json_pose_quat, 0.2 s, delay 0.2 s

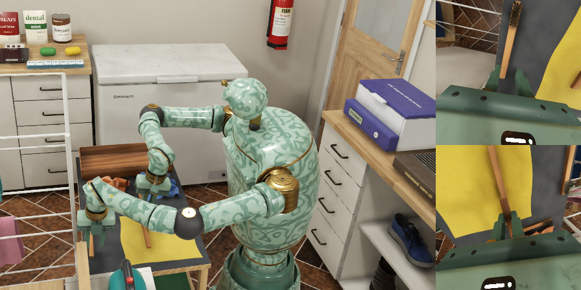R 483 12 70, 23 0 -97, 97 2 23, 14. L 662 118 38, 7 -9 -99, -100 3 -8, 32. Base. Camera 712 1371 1132, -28 -82 -50, -96 28 8
{"right": {"position": [0.483, 0.012, 0.070], "rotation": [0.083, 0.697, 0.708, 0.080], "gripper": 0.014}, "left": {"position": [0.662, 0.118, 0.038], "rotation": [0.003, 0.694, -0.718, 0.057], "gripper": 0.032}, "base": [0.000, 0.000, 0.000]}

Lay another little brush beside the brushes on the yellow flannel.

{"right": {"position": [0.469, 0.054, 0.056], "rotation": [0.089, 0.696, 0.706, 0.090], "gripper": 0.000}, "left": {"position": [0.664, 0.118, 0.038], "rotation": [0.002, 0.694, -0.718, 0.058]}}
